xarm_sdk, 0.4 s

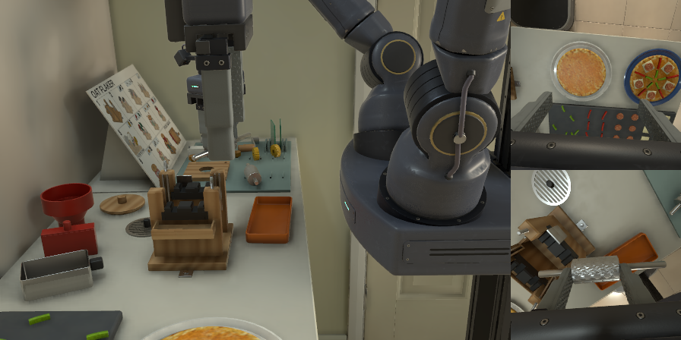R 406 -30 1027, -1 0 -100, -56 -83 1, 59. L 338 450 1180, 0 0 -100, 0 100 0, 110. Base. Camera 288 909 1304, 5 -94 -34, -100 -4 -4
right.set_servo_cartesian([406.0, -30.1, 1027.1, 179.7, 0.1, -33.7])
right.set_gripper_position(456)
left.set_servo_cartesian([337.5, 450.4, 1180.0, 180.0, -0.1, 180.0])
left.set_gripper_position(850)
base.move(0.0, 0.0, 0.0)

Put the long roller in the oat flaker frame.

right.set_servo_cartesian([433.6, 44.8, 1019.7, 180.1, 0.4, -2.9])
right.set_gripper_position(389)
left.set_servo_cartesian([337.7, 450.5, 1180.0, 179.9, -0.1, 180.0])
